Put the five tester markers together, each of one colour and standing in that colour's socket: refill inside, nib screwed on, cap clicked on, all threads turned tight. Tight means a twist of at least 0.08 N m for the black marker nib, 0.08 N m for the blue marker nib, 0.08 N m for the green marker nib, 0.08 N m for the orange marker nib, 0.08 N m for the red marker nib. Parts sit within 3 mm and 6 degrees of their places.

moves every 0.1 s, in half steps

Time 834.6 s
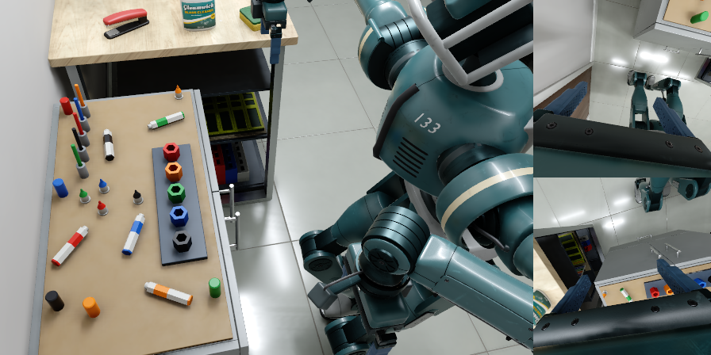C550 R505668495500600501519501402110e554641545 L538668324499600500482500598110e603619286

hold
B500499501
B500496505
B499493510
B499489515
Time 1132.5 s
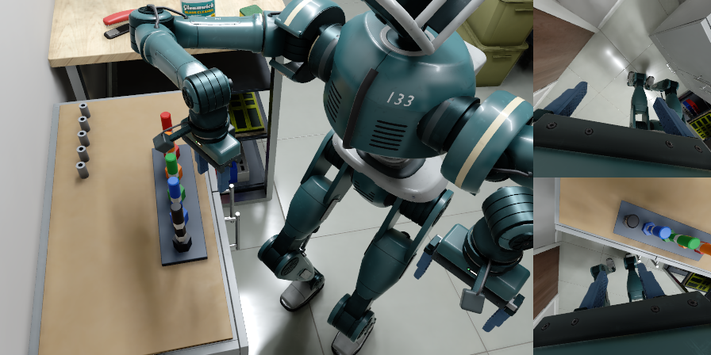C550 R479676396500600500431500572050e445639461 L576668332500600499429500570110e651618338

hold
hold
hold
hold
hold
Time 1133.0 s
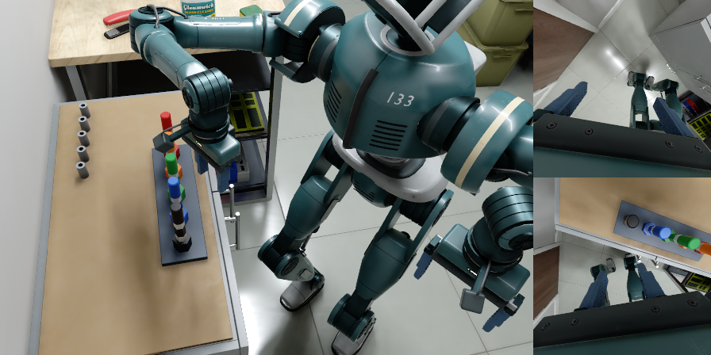C550 R479676396500600500431500572050e445639461 L576668332500600499429500570110e651618338

done
